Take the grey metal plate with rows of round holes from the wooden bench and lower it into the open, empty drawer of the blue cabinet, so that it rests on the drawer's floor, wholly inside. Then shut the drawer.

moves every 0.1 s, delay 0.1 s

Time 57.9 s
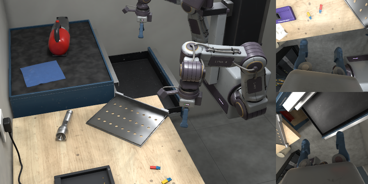C536 R515710662495600495507505600072e569657634 L548703494497600500517501598072e602658517

hold
R500498500 L500498500
R500493500e500493500 L500493500e500493500
R500485500e500485500 L500485500e500485499
R500477500e500477500 L500477500e500477500
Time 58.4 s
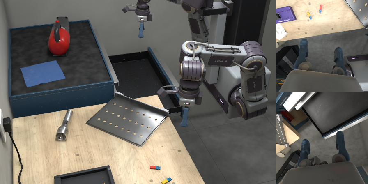C536 R515708662495600495507505600072e569657635 L548701494497600500517500599072e601657517

R500470500e502473503 L500470500e497473506
R500468500e503472505 L500468500e496472509
R500470500e502473504 L500470500e497473506
R500473500e500474501 L500473500e498474502
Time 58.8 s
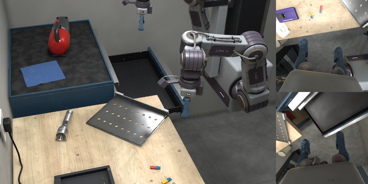C536 R515698662495600495507505600072e570648635 L548691494497600500517500598072e601649519

R500474500e499474500 L500474500e499474500
R500475500e499474499 L500475500e500474499
R500476500e499474499 L500475500e501474498
R500474500e500474500 L500474500e500474500
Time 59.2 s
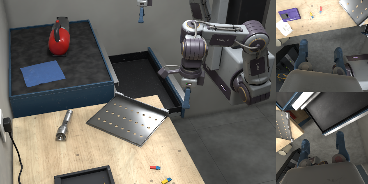C536 R515689662495600495507505600072e570639636 L548682494497600500517500598072e600640520

R500474500e500474500 L500474500e500474500
R500474500e500474500 L500475500e500474499
R500477500e499475498 L500477500e502475496
R500482500e497476494 L500482499e505476491
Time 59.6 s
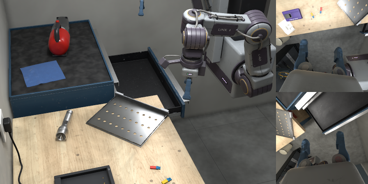C536 R515680662495600495507505600072e570630636 L548674494497600500517500598072e601631519

Re497484495 L500489500e504484492
R500496500
hold
hold
